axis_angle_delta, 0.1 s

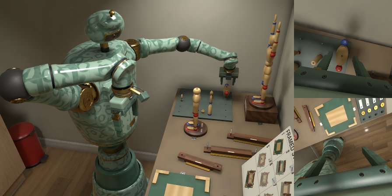R 299 -289 407, 1 1 -100, -1 -100 -1, 110. L 537 592 116, -4 35 -94, 99 13 1, 60. Base. Camera 665 -896 953, -36 76 -54, 92 38 -7

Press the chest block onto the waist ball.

right position: 0.0 0.0 0.0
left position: 0.0 0.0 -0.7
base: 0.0 0.0 0.0
